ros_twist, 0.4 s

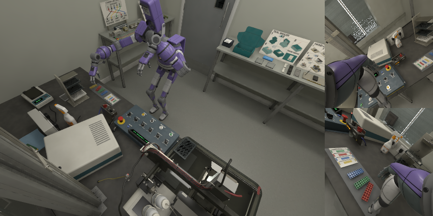R 633 -312 865, -1 0 -100, 92 40 -1, 84, tips 15 -3 124, 24 96 125, 6 96 125, -10 40 67. L 485 217 1179, 0 0 -100, -100 0 0, 96, tips 15 12 123, 21 -106 124, 4 -106 125, -13 -107 122. Base. Camera 1138 894 1855, -52 -38 -77, -64 76 5

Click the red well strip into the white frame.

right_twist: {linear: {x: 0.033, y: 0.024, z: -0.134}, angular: {x: 0.01, y: -0.01, z: 0.05}}
right_gripper: {position: 0.084}
right_thumb: {thumb_x: 0.000, thumb_y: 0.000, thumb_z: 0.000}
right_index: {index_x: 0.000, index_y: 0.000, index_z: 0.000}
right_middle: {middle_x: 0.000, middle_y: 0.000, middle_z: 0.000}
right_ring: {ring_x: 0.000, ring_y: 0.000, ring_z: 0.000}
left_twist: {linear: {x: 0.000, y: 0.000, z: 0.000}, angular: {x: 0.00, y: 0.00, z: 0.00}}
left_gripper: {position: 0.096}
left_thumb: {thumb_x: 0.000, thumb_y: 0.000, thumb_z: 0.000}
left_index: {index_x: 0.000, index_y: 0.000, index_z: 0.000}
left_middle: {middle_x: 0.000, middle_y: 0.000, middle_z: 0.000}
left_ring: {ring_x: 0.000, ring_y: 0.000, ring_z: 0.000}
cmd_vel: {linear: {x: 0.000, y: 0.000}, angular: {z: 0.000}}
